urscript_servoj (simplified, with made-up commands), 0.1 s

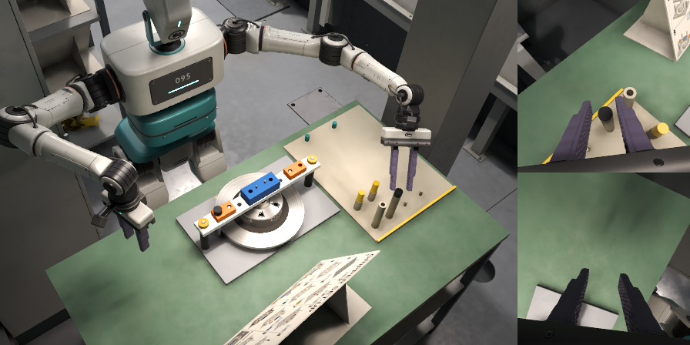R joints 134 49 -126 87 -63 91 103, 484 -331 214, 0 0 -100, -96 -28 0, 45. L joints 91 48 -80 48 -73 66 -39, 704 385 165, 53 -37 -77, -57 -82 0, 36. Torso joints 373. Base. Camera 1218 -507 1414, -49 37 -79, 56 83 3
right: servoj([2.3363, 0.8534, -2.2032, 1.5261, -1.0989, 1.5838, 1.8063])
right: rq_move(165)
left: servoj([1.5848, 0.8385, -1.4030, 0.8393, -1.2654, 1.1465, -0.6794])
left: rq_move(184)
set_torso([0.373])
set_base([0.000, 0.000, 0.0000])

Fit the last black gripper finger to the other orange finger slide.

left: servoj([1.5478, 0.8495, -1.4005, 0.8583, -1.2623, 1.1115, -0.6864])
set_base([0.000, 0.000, 0.0002])
